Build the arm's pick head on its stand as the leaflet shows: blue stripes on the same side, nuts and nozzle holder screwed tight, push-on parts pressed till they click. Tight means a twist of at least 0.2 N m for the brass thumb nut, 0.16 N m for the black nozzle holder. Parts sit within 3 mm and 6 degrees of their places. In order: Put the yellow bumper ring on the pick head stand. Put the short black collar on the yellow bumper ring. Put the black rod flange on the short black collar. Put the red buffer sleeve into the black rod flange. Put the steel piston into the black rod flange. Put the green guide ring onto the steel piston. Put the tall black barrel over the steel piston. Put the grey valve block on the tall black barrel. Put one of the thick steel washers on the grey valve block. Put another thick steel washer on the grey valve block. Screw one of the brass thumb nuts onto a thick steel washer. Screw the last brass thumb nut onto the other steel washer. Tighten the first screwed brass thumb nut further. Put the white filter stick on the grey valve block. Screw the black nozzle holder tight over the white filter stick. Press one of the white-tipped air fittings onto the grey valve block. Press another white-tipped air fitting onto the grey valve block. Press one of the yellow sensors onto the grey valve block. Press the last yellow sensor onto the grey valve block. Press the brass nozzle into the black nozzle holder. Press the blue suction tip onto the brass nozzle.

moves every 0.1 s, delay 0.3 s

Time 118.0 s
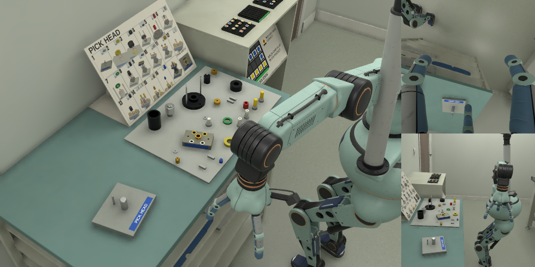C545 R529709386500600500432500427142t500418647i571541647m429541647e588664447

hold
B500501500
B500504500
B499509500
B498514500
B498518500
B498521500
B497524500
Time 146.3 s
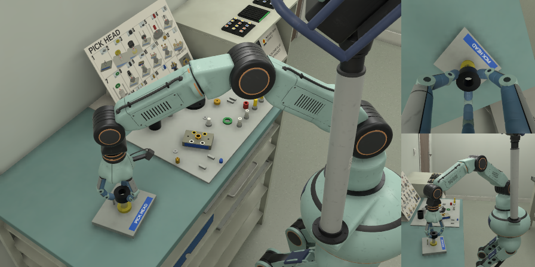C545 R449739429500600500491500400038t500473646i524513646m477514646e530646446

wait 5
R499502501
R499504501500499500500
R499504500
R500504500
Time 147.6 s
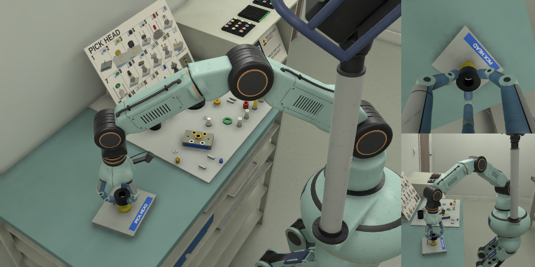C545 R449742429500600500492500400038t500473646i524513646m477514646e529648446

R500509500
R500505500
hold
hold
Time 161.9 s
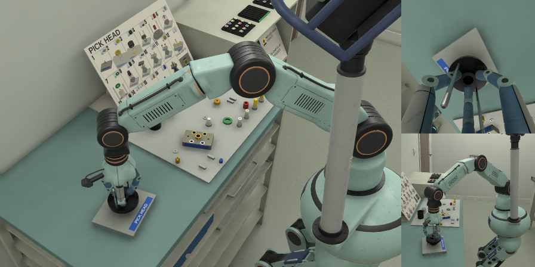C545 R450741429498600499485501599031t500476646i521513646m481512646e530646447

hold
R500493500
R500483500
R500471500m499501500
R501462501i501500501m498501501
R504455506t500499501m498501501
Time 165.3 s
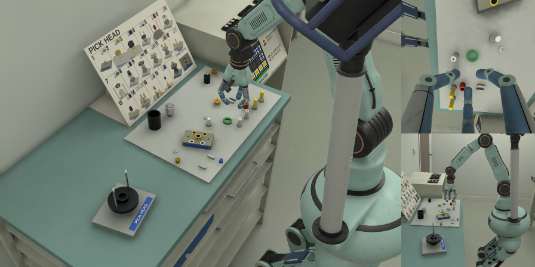C545 R536740534499600500441500581036t500474647i523513646m478513646e577616488

R504512506
R500509501
R500506500500500500500
hold
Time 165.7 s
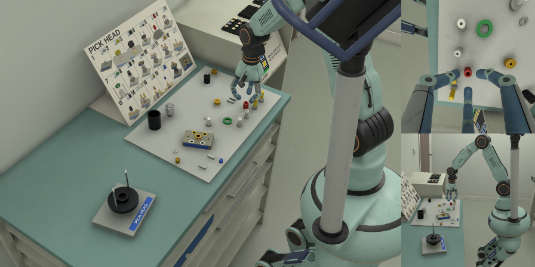C545 R543745543499600500438500578036t500474647i523513646m478513646e577618493

hold
hold
hold
hold
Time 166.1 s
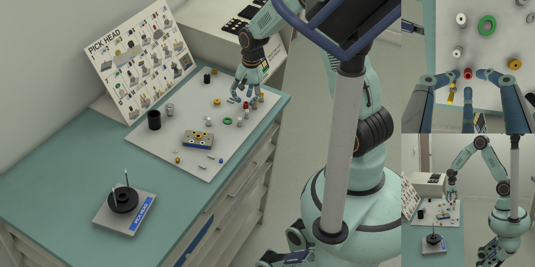C545 R543748543499600500438500578036t500474647i523513646m478513646e576619494

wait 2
R500504500
R500509500
R500510500
R500508500
R500505500
R500503500
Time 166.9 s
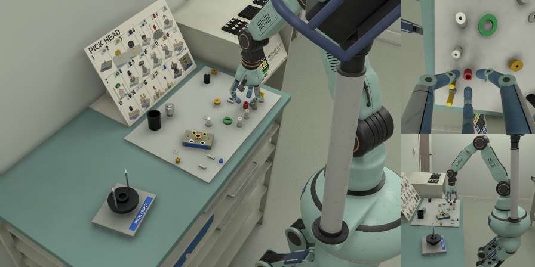C545 R543750543499600500438500578036t500474647i523513646m478513646e575621496

hold
hold
hold
Rt500506499i496498500m504498500
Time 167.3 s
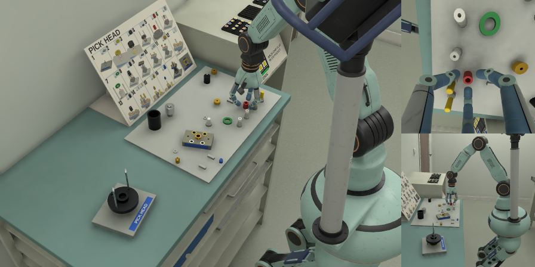C545 R543752543499600500438500578036t500474647i523513646m478513646e574621497

hold
Rt500505500i496498500
Rt500504500i496498500m504498500
Rt500504500i496498500
Rt500504500i496498500m504498500
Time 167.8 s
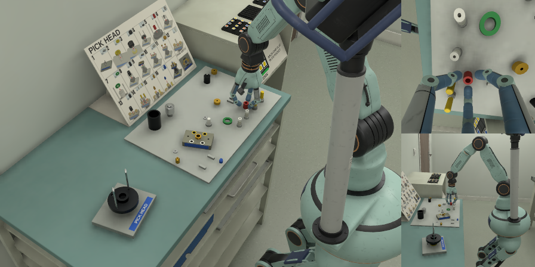C545 R543752543499600500438500578028t500479646i520511646m481511646e574621497

Rt500504500i496498500m504498500
Rt500504500i496498500m504498500
Rt500502500i496498500m504497500
Rt500502499i497498498m503498498
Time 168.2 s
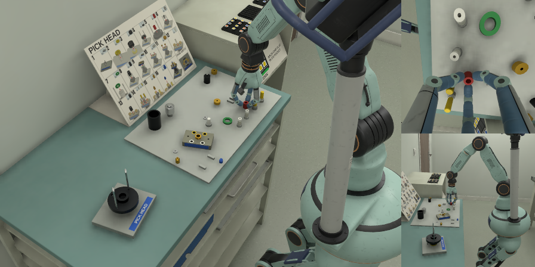C545 R543752543499600500438500578018t500484646i515509647m485509646e574621497

Rt500505497i493496496m507496496
Rt500509496i489494494m510494494
R500497500t500508496m510494494
R500490500
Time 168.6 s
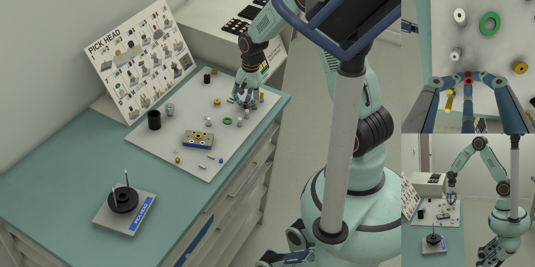C545 R543752543499600500438500578015t500485647i514508647m486508647e574621497

R496483495
R489478487500498500500
R480479477500496500500
R473484468500496499500
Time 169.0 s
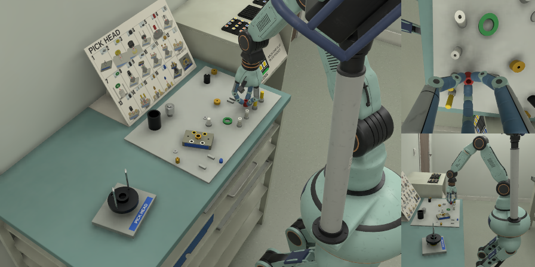C545 R543749543499600500438499578013t500486646i513507646m486508646e575620496

R469486462500495499500
R468487462499494500500
R468487462499495501500
R468487462499495501500
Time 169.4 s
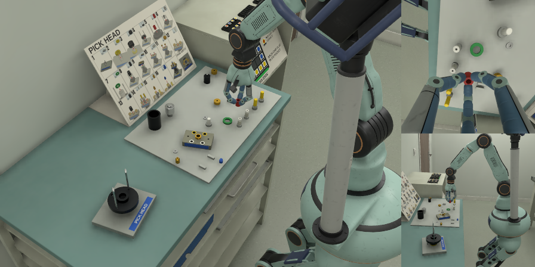C545 R532740529500600501433499574013t500486646i513507646m486508646e576615485

R468488462499494500500
R467487461499494500500
R467487461499495500500
R468487461499495501500
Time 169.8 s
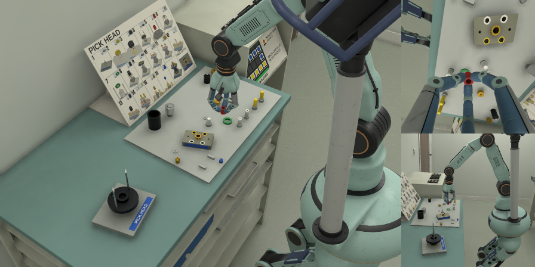C545 R520735515500600501428499569013t500486646i513507646m486508646e575614479

R467487462499495501500
R468487463499495500500
R468487463499494500500
R467487461499494501500
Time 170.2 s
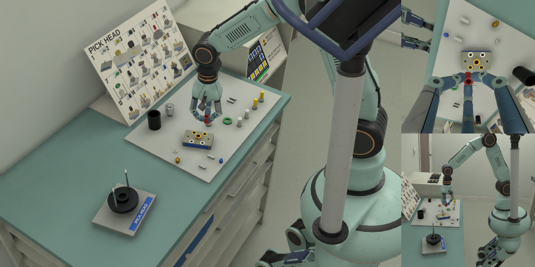C545 R504728495500600501422499562013t500486646i513507646m486508646e571613473

R468487462500495501500
R468487462500495500500
R467487462499494500500
R467488462499494500500
